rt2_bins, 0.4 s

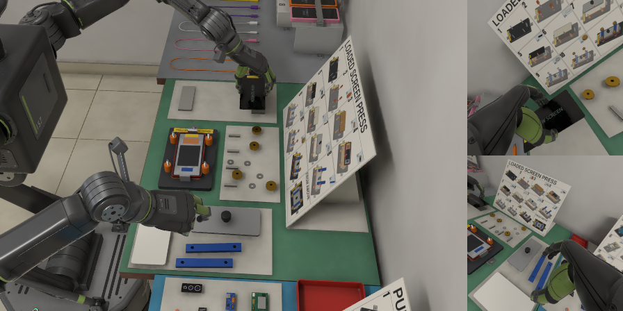R 467 -297 153, -7 33 -94, 98 20 0, 76, tips 15 2 124, 24 92 126, 6 92 126, -10 40 66, -21 39 59. L 608 216 73, 1 0 -100, -100 0 -1, 55, tips 16 -13 125, 23 -82 125, 6 -83 126, -10 -41 57, -22 -41 52. Base. Camera 607 -860 934, -3 69 -73, 100 6 1

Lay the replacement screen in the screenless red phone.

0 128 128 128 128 128 128 54 128 128 128 128 128 128 128 128 128 128 128 128 128 128 128 84 66 131 128 129 129 149 128 128 128 128 128 128 128 128 128 127 127 127 128 128 128 128 128 128
